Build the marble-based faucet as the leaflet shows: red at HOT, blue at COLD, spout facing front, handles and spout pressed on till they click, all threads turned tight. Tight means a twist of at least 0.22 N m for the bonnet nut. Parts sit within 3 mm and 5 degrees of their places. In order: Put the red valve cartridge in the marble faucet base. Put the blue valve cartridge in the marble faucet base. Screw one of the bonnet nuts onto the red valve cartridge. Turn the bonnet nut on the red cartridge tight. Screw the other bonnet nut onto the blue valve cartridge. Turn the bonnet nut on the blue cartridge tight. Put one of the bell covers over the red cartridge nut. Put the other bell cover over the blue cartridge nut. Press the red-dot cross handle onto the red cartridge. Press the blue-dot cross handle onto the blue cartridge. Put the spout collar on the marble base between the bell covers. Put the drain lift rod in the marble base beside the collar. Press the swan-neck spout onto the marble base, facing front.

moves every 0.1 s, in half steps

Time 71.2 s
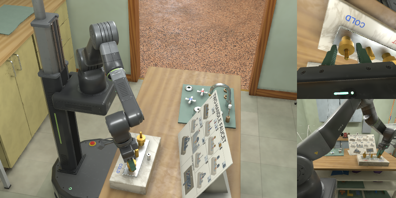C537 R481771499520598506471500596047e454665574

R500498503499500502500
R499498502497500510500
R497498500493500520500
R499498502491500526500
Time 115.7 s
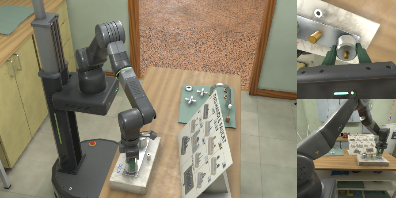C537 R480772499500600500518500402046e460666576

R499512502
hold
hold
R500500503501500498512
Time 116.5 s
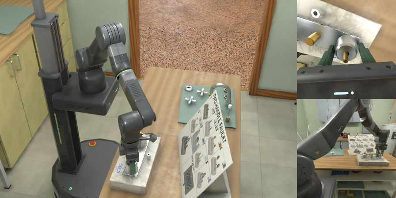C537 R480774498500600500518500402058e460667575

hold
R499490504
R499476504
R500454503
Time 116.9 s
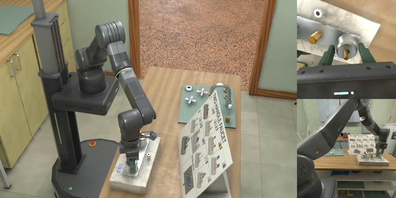C537 R480771499500600500518500402058e459666576

R500428503
R507410519500498500489
R522404545
R541422572500498500500
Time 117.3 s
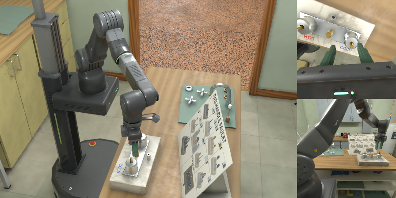C537 R484752505500600500519500402047e458658584

R558460596500496500500
R564494610500494500500
R566512611500492500500
R566518611500492500500
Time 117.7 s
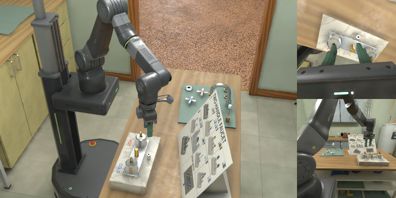C537 R497751525500600499523499403047e461649600

R566518611501492498500
R566518611501492498500
R566520611500492500500
R566518611500492500500
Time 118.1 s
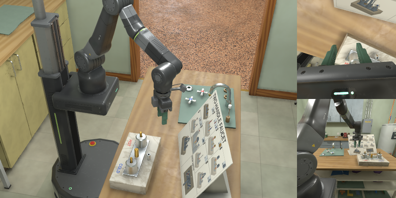C537 R514756553500600499530499405047e466645612

R566518611501490498500
R566518611501490498500
R566518611501490498500
R565520612501490498500
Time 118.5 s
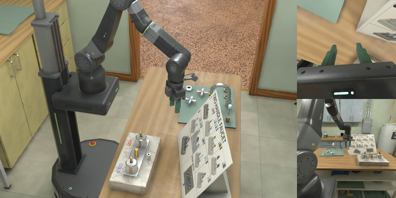C537 R527760574500600499536499407047e472644623

R566520611500492500500
R566520611500492500500
R566520611501492498500
R566518611501492498500
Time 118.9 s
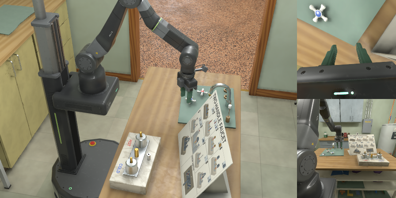C537 R542765598500600499542499409047e480647633

R567518609501492498500
R567520609501492498500
R566520608500494500500
R564522607500494500500
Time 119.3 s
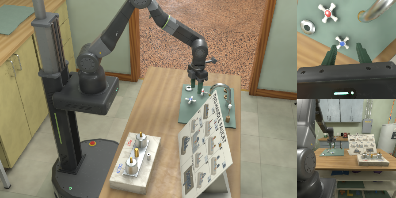C537 R560770626500600499548499412047e489652645

R561526604501494498500
R549534584
R531540550
R514534520
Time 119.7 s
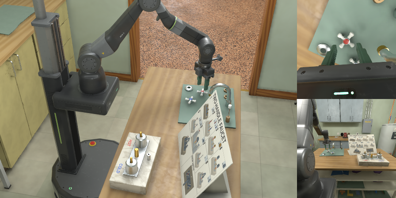C537 R569778641500600499549499413047e498659654

R503514505
hold
hold
hold
hold
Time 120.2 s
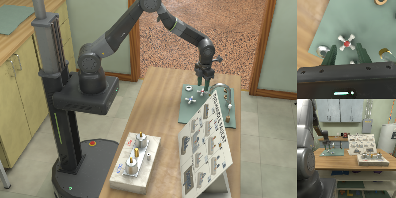C537 R569779642500600500549499413047e499660654

R500500497
hold
hold
hold
R496520499502500501500
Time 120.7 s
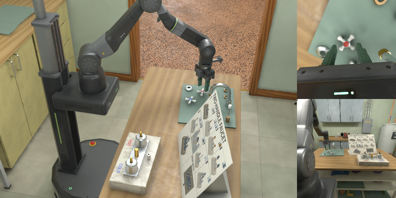C537 R570779641500600500549499413047e499661654

R496540499
R498544499
R497534500
R497518500
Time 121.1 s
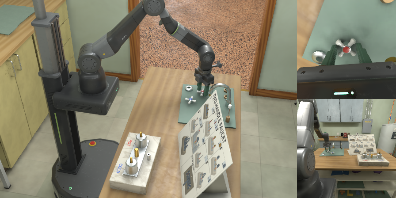C537 R569788641500600500549500413047e503665654

hold
hold
R498498499500500500460
R498500499500500500460
R497500500500500500460
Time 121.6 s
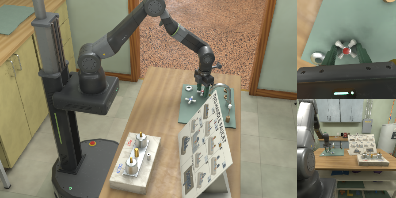C537 R569789641500600500549500413047e504666654

R497498500
hold
R498498499500500500468
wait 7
R497498500
hold
R499498502
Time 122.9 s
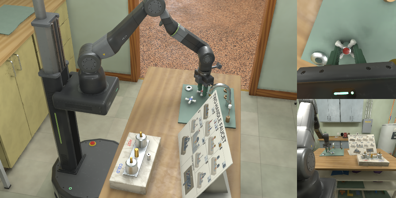C537 R569789641499600500549500413031e504666654

hold
R497498500
R497496500
R498484499
R495470496
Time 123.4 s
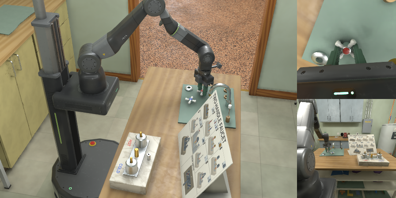C537 R569787641500600500549500413031e503665654

R484456481
R470448461
R451448435
R435454413
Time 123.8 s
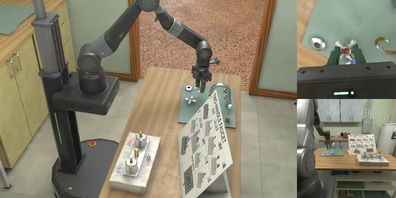C537 R563777633500600500549500413031e495657649

R425460403500500500500
R422466400
R422468400
R425468400499498502500
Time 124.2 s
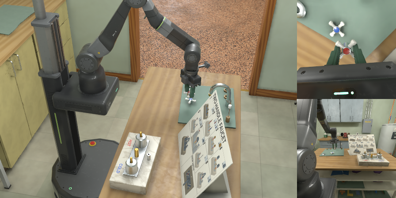C537 R546769611500600501549500413031e484648639

R425470400
R422470400
R422468400
R424468401500498500500
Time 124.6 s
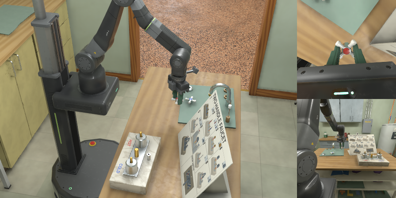C537 R530763589500600501550500414031e473643629

R425468400
R425468400
R424468401499498502500
R424468401
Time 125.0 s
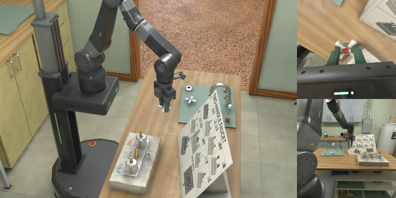C537 R513756567500600501552501414031e463641621

R424468401
R425470400
R427474401
R430484409
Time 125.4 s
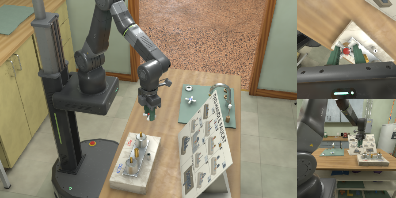C537 R497750545500600501552501414031e457641612

R451504437
R473522467497498500500
R489518488
R496506499
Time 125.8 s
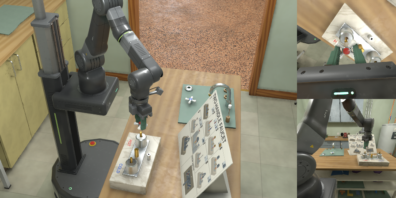C537 R489752535500600500552500415031e456643606

hold
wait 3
R502498504
hold
hold
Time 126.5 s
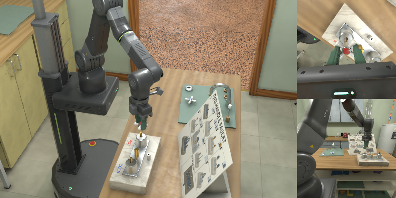C537 R489753536500600500553500415031e456643606

hold
R497514503
R497530503
R497536503
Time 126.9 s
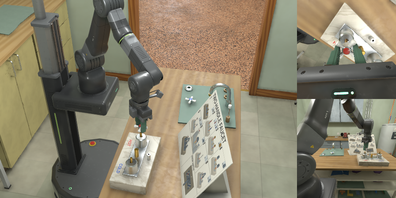C537 R489756536500600500552500415031e457644605

R499534504
R499532504
R499526502
R499518502
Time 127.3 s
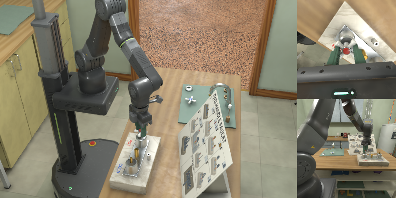C537 R489763536500600500552500415031e459647602

R500518503
R500522503
R500524503
R500526503
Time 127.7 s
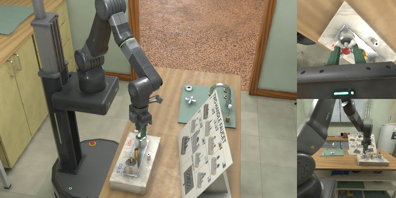C537 R489763536500600499553499415031e459647602

R500524503
R500516503
R500506503
R500498503
R500492503
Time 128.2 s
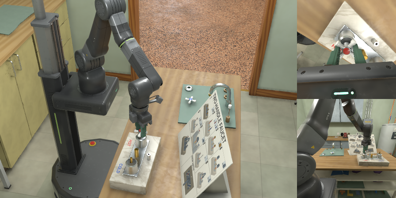C537 R489763536500600499553499415031e459647602

R500490503
hold
hold
R497498503500500500500
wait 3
R499498504500500500515
hold
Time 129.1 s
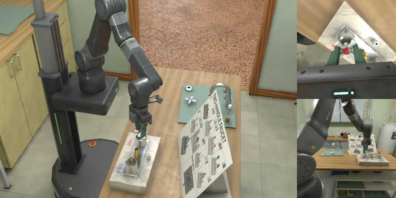C537 R489763536500600499553499415031e459646602

hold
hold
R499498502
hold
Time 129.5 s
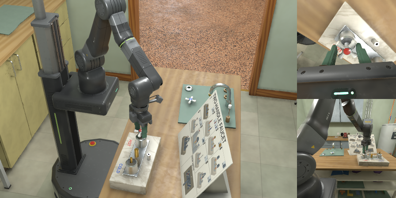C537 R489763536500600499553499415046e459646602

R499492502
R500476503502500501500
R503460505
R510450516
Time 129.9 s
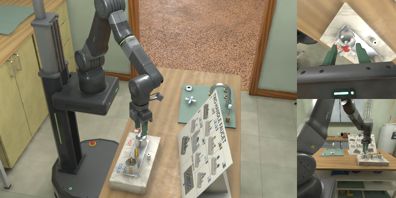C537 R490759536500600500553500415046e458645604

R523454538500502500500
R545472567
R560494590500504500500
R566512598
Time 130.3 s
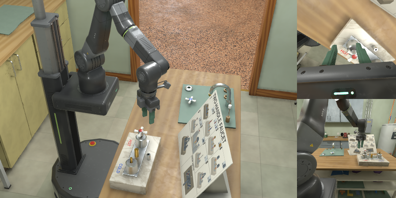C537 R499753549500600500551500414046e458641614

R566522598501504498500
R565524597501506498500
R565524597501506498500
R566526598500506500500
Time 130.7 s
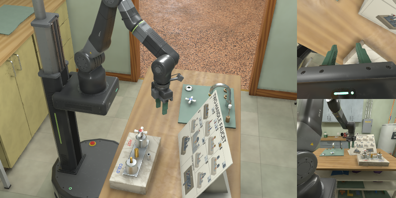C537 R514758571500600500548500412046e464641622

R566526598500508500500
R566524598501506498500
R566524595501506498500
R565526597501506498500
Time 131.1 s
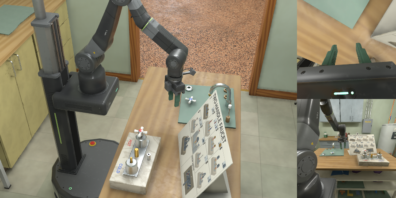C537 R529764592499600500543500410046e473643631

R565526597501506498500
R566526595
R565528594501504498500
R561532591
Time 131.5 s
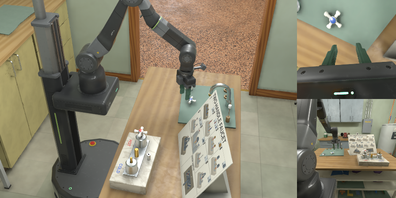C537 R544770613499600500540500408046e483647640

R552536575500502500500
R529540546
R512534520
R503518505
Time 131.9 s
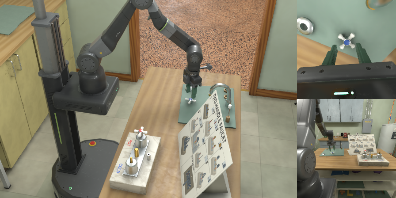C537 R552778624499600500539500408046e491653645

hold
hold
hold
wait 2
R497498497
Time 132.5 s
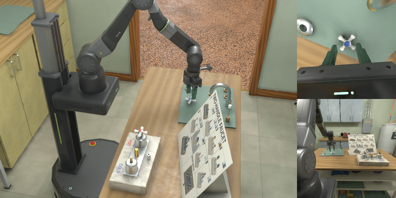C537 R552779624499600500539500408046e491654645

hold
hold
hold
R498520499500500497500
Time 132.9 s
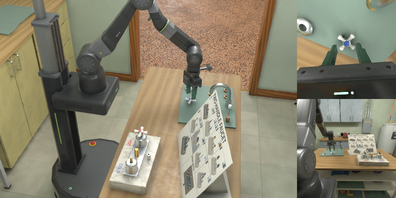C537 R552779624500600500539500408046e491653645

R498542499
R498544499
R497534500
R497518500
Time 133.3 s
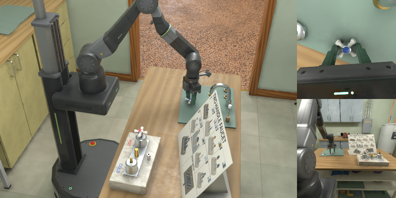C537 R552788624500600500539500408046e496658644

hold
hold
R500498500500500500460
R500500500500500500460
R499500502500500500460
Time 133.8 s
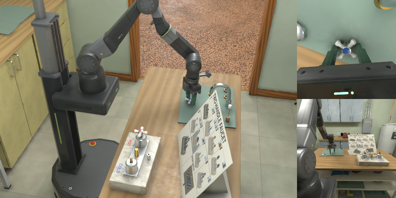C537 R552789624500600500539500408037e497658644

R497498500500500500463
hold
hold
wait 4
R499484502
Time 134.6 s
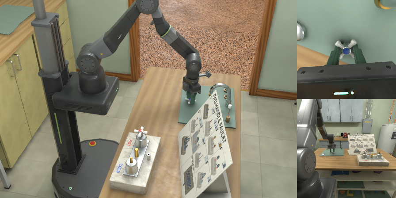C537 R552789624500600500539500408031e497658644

R497468497
R486454480
R474446457
R457446427
